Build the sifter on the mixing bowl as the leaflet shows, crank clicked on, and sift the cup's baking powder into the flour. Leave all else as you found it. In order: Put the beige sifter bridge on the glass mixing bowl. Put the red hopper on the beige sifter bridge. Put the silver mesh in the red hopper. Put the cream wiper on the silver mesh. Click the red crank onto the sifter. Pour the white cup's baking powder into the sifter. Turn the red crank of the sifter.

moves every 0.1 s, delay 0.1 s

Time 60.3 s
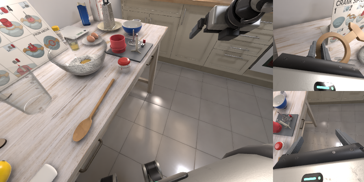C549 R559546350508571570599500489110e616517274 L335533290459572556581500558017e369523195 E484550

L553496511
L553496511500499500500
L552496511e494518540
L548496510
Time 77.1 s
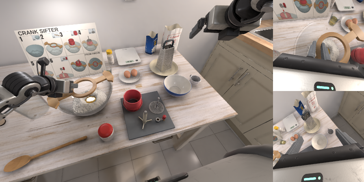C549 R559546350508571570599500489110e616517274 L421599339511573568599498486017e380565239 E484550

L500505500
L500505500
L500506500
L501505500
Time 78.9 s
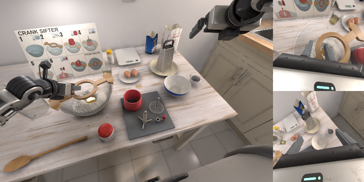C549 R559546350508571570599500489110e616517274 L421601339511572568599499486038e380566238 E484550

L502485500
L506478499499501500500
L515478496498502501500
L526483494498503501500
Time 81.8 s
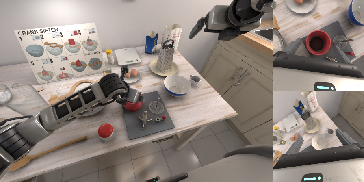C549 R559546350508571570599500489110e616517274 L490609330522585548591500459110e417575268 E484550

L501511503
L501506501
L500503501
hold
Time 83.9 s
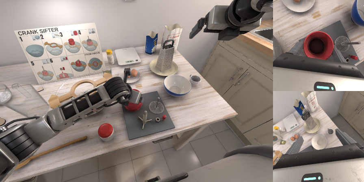C549 R559546350508571570599500489110e616517274 L491612332522585548591500459086e418576268 E484550

L492462501500498500500
L489456501500497500500
L484455501500495500500
L479458501500494500500
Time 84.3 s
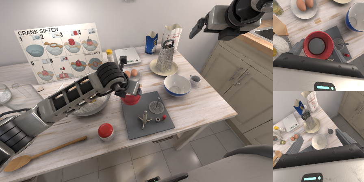C549 R559546350508571570599500489110e616517274 L488597332520585549592500462086e416571272 E484550

L471467502500492500500
L464477502500490500500
L455489502500488500500
L449496502500487501500
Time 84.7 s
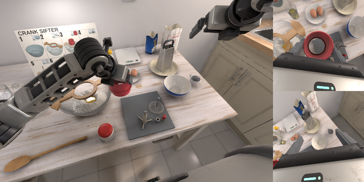C549 R559546350508571570599500489110e616517274 L476583333515585551596500473086e410565273 E484550

L447500502500486501500
L448500502500486500500
L452500502500487500500
L459499502500489500500
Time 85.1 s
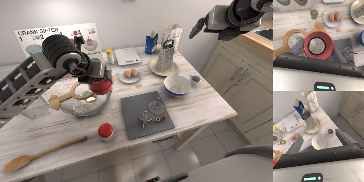C549 R559546350508571570599500489110e616517274 L453582334504585553600500493086e398564265 E484550

L471500501500492500500
L482500501500495500500
L491500500
L497500500500499501500
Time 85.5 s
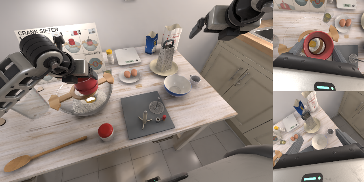C549 R559546350508571570599500489110e616517274 L440582334498585553600500505086e393563260 E484550

hold
hold
hold
hold
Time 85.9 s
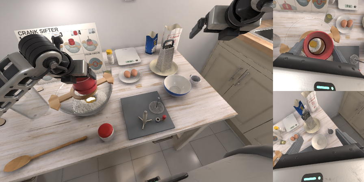C549 R559546350508571570599500489110e616517274 L439582334496585553600500506086e392563260 E484550

hold
L496500502497500498500
L491501504494500495500
L485502506493500493500
L484504507492500493500
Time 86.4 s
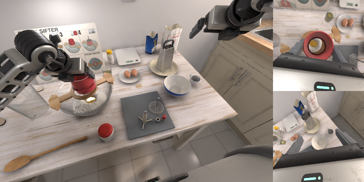C549 R559546350508571570599500489110e616517274 L437582336501588548600496506086e392563260 E484550

L488504505494500496500
L495504503
hold
hold
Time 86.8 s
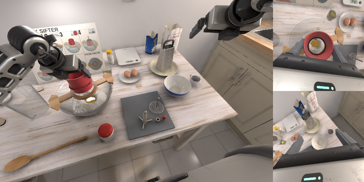C549 R559546350508571570599500489110e616517274 L433584338505591542599491506086e391562260 E484550

hold
L499501500
L499503501500499500500
L498504502
L498502503
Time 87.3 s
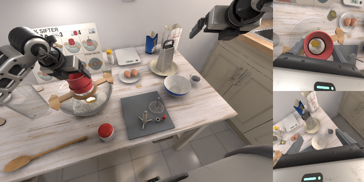C549 R559546350508571570599500489110e616517274 L432585338505591542599491507086e391562260 E484550

L498501502501500501500
L500502500503500502500
L502503498505500503500
L502503497505500504500
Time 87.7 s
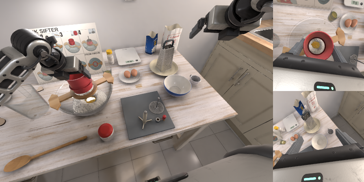C549 R559546350508571570599500489110e616517274 L432586339503590543599493507086e391562260 E484550

L502502497505500504500
L502503497504501503500
L502503497504501503500
L501502498504500502500
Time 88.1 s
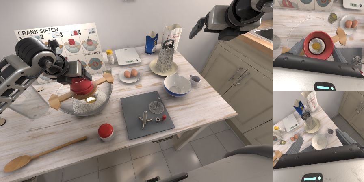C549 R559546350508571570599500489110e616517274 L433587338499587549600497507086e390564257 E484550

L501501499
hold
hold
L500502500500500501500
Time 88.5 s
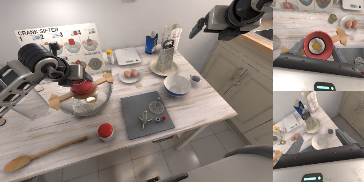C549 R559546350508571570599500489110e616517274 L433588337497585553600499506086e390565256 E484550

L500505500
L500509499
L500510499500500501500
L500507499
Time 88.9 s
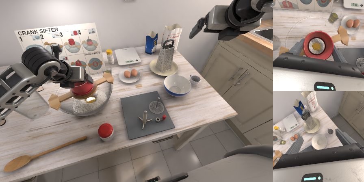C549 R559546350508571570599500489110e616517274 L433591337496585553600500506086e390566256 E484550

L500503500
hold
L500501500500500500524
hold
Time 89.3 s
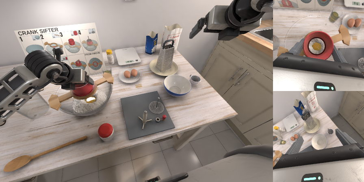C549 R559546350508571570599500489110e616517274 L433592337496585553600501506086e390566255 E484550

hold
hold
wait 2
L500496499
L500491498
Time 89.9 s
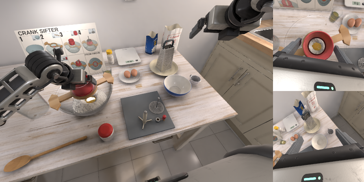C549 R559546350508571570599500489110e616517274 L433592337496585553600501506110e390566255 E484550

L501483497
L505478495500501500500
L514479494500504500500
L524482493500507500500
